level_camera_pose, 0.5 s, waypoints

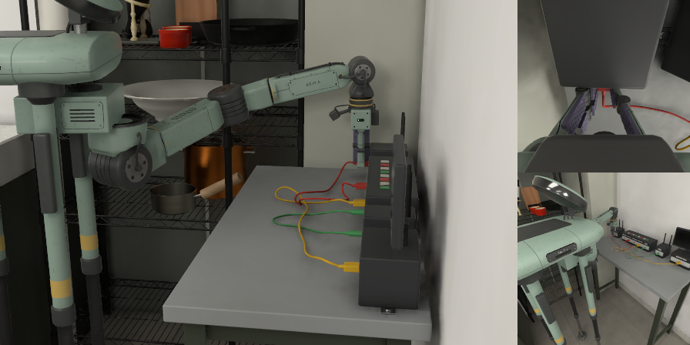R 276 495 1888, 3 100 3, -16 4 -99, 20. Base. Camera 1426, 0 27 96, 100 1 0
R569624722503600503484504401020 B500500500

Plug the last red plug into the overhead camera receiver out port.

R568624722503600503484504401033
